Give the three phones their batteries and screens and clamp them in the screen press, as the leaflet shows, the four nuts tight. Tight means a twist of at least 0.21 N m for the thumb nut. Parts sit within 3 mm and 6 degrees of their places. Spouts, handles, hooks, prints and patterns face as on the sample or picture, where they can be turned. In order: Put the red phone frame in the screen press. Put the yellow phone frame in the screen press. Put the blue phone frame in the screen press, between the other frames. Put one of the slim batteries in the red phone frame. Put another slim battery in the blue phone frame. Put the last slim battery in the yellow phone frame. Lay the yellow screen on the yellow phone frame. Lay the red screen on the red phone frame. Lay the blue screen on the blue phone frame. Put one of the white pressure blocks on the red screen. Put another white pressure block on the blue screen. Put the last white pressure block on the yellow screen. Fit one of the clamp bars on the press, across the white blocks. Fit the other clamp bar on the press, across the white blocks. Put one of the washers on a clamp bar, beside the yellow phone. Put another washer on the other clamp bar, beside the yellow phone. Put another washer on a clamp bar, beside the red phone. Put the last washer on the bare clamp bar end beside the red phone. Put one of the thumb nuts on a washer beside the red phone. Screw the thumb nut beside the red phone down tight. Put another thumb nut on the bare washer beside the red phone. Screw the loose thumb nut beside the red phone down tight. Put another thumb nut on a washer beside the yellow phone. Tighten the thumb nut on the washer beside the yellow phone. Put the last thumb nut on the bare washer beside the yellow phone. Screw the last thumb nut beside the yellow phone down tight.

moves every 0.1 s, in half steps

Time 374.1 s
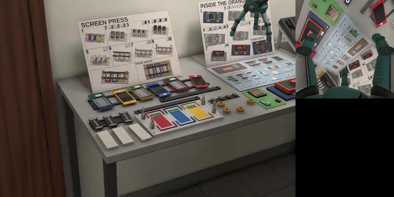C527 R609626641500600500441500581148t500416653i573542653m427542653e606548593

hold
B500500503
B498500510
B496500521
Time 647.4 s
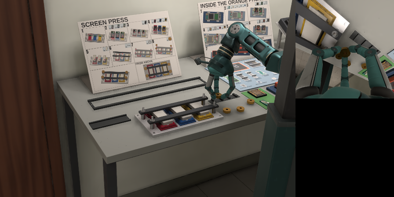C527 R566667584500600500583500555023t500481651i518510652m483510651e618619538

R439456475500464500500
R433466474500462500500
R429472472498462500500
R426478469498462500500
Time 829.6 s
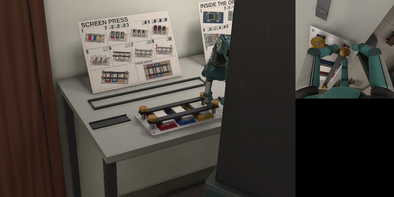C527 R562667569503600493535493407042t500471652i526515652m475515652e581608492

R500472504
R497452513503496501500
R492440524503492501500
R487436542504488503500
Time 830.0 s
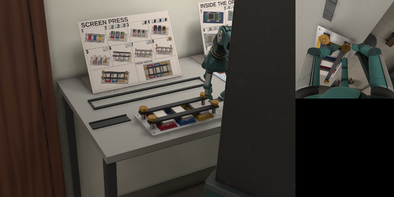C527 R561658572502600495537494407042t500471652i526515652m475515652e580606494

R485440555505484502500
R485448555506482504500
R486460547505484502500
R490472534504490503500
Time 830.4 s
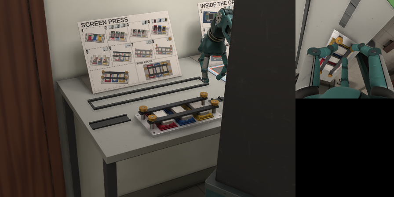C527 R558647583501600499548499412042t500471652i526515652m475515652e579599504

R494482519503494501500
R499492507
hold
hold
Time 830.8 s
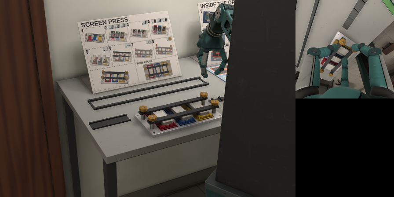C527 R557645585501600500551500414042t500471652i526515652m475515652e579597506

hold
hold
hold
hold
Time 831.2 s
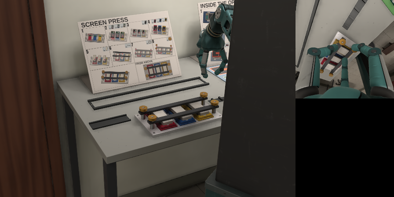C527 R557645585501600500550500414042t500471652i526515652m475515652e579597506

hold
hold
hold
hold
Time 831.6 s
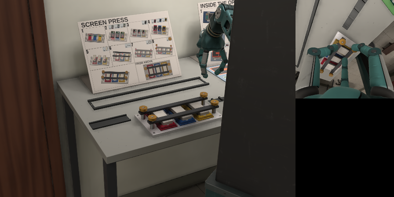C527 R557645585501600500550500414042t500471652i526515652m475515652e579597506

done
